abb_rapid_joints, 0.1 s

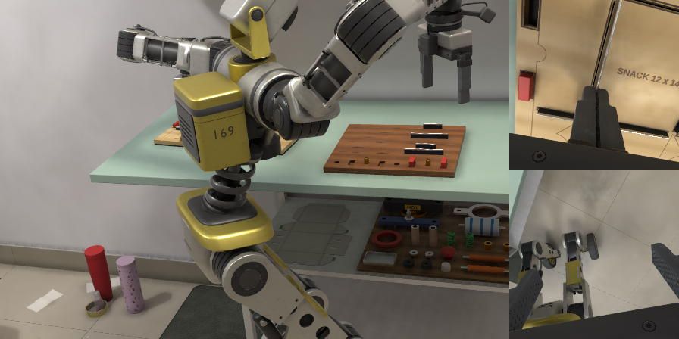R joints -7 131 30 113 -45 90 -143, 330 -280 327, 0 0 -100, 0 -100 0, 110. L joints 79 130 -100 89 97 -72 1, 68 662 57, 0 0 -100, 68 -73 0, 1. Torso joints 352. Base. Camera -445 -1434 811, 28 87 -41, 93 -35 -12
T_ROB_R: MoveAbsJ [-6.8,130.6,30.0,113.5,-45.4,89.6,-143.1], vmax, fine, tool0;
T_ROB_R: g_MoveTo 110.0;
T_ROB_L: MoveAbsJ [79.3,129.6,-100.3,89.5,97.3,-71.9,0.9], vmax, fine, tool0;
T_ROB_L: g_MoveTo 0.9;
Set_torso [351.5];
Set_base [0.0,0.0,0.0];

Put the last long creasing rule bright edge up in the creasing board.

T_ROB_L: MoveAbsJ [79.5,129.3,-101.1,89.3,97.2,-71.1,0.9], vmax, fine, tool0;
T_ROB_L: g_MoveTo 0.0;
